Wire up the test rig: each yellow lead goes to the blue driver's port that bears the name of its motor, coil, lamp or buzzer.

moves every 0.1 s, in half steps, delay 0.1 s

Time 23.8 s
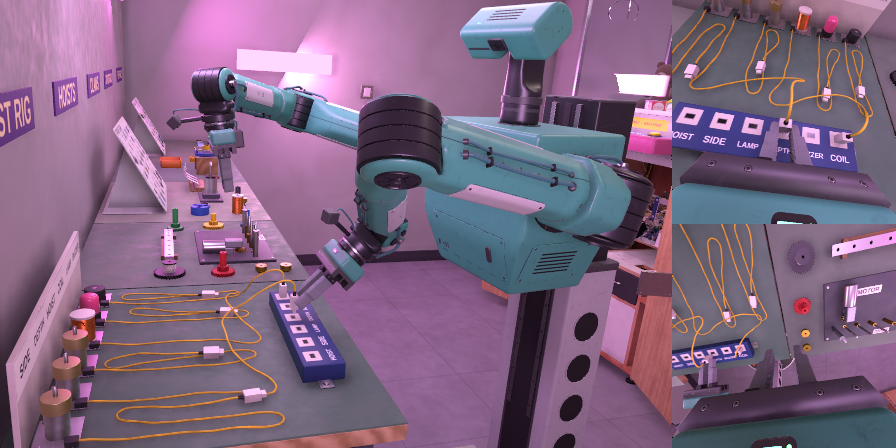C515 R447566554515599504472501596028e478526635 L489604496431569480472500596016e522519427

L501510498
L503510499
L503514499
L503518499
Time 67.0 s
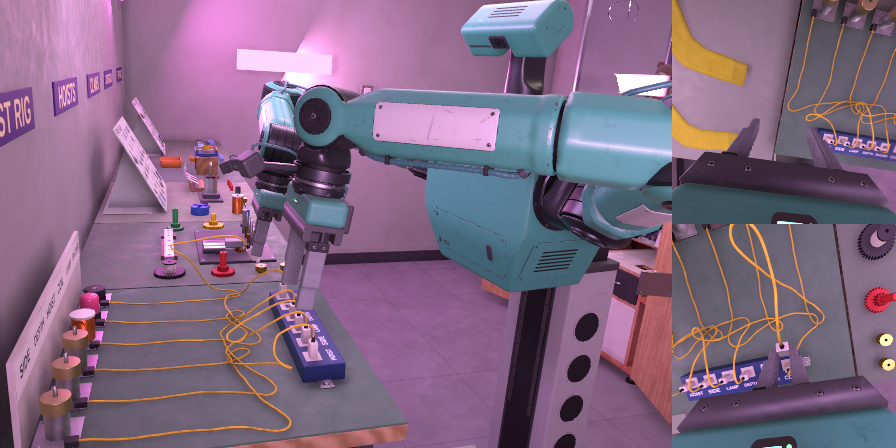C515 R467590519481598493477502597016e469522614 L493566416485599496472500596070e584511377

R547508479492498537500
R544514479491498536500
R541520480491498536500
R539526481492498537500e483508417
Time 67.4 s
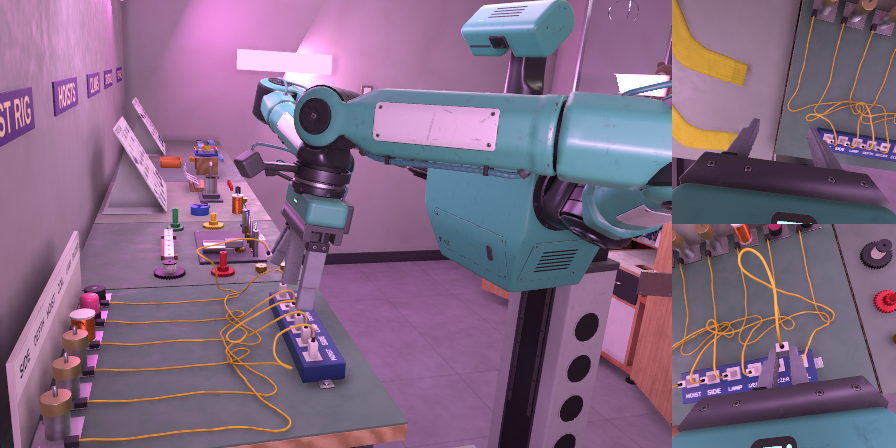C515 R477592513453587486474502597016e467520604 L493566416485599496472500596070e584511377

R535530483493498535500e487516407
R530538485494498531500e488528412
R522540490493498524500
R514534496496498514500
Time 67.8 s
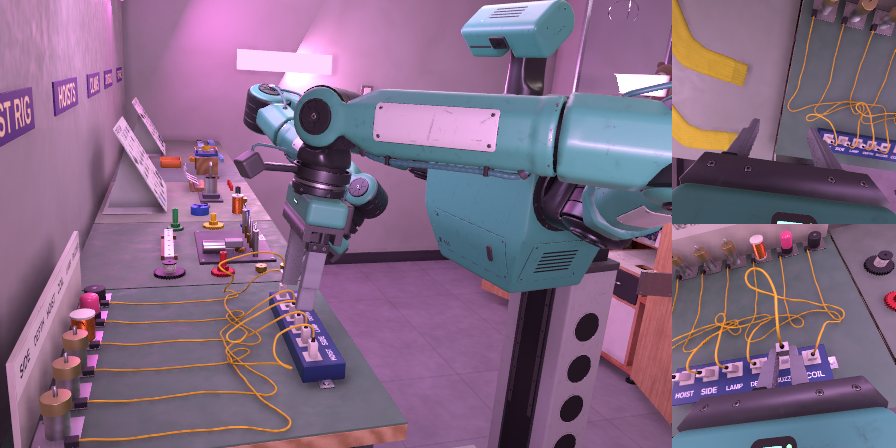C515 R484599509434573481473500596016e464523586 L493566416485599496472500596070e584511377

R507526500
R503514502
R502508504
hold
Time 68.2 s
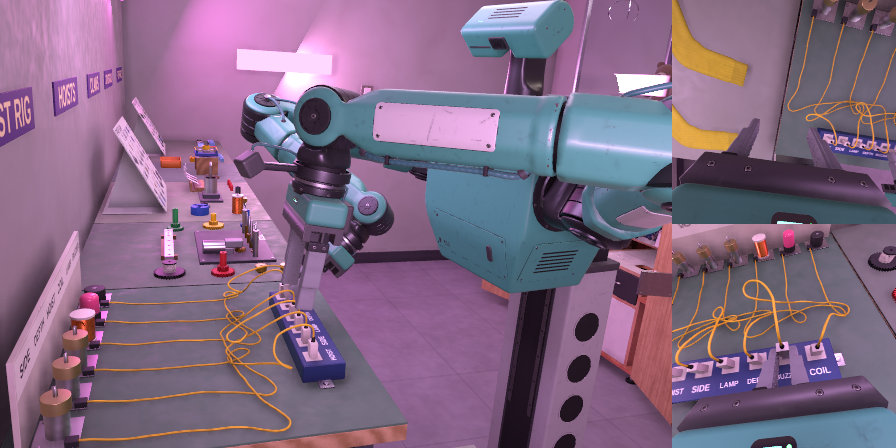C515 R485604509431570480472500596016e463528580 L493566416485599496472500596070e584511377

hold
hold
R502502501499500502500
R503508502500500504500
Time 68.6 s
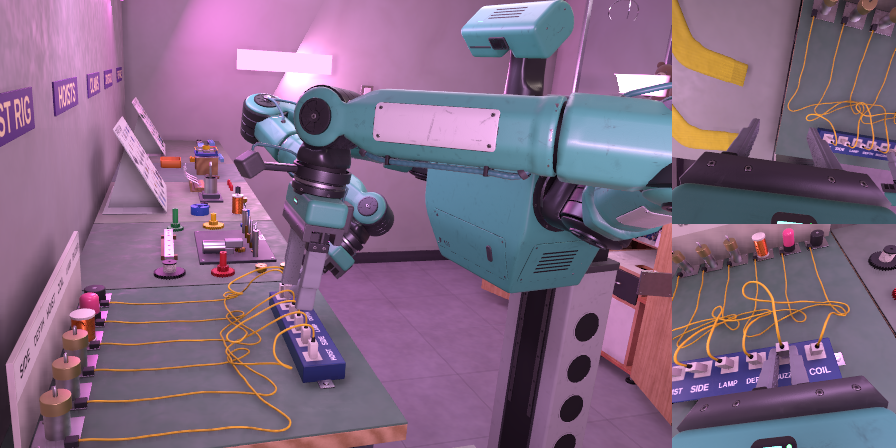C515 R485604509431570480472500596016e463529580 L493566416485599496472500596070e584511377

R503512502
R502510501
R501510503
R501512503
